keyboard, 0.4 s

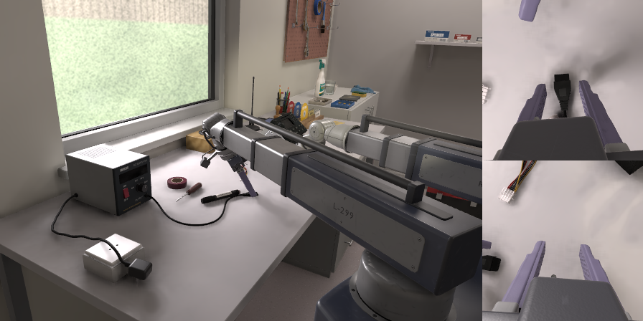R 159 459 1085, -35 83 44, 92 20 34, 44. L 45 471 1020, 46 88 12, 24 0 -97, 42. Camera 494, 1 35 94, 100 -3 0

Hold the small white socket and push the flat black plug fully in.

L> d1 f5 k1 j3
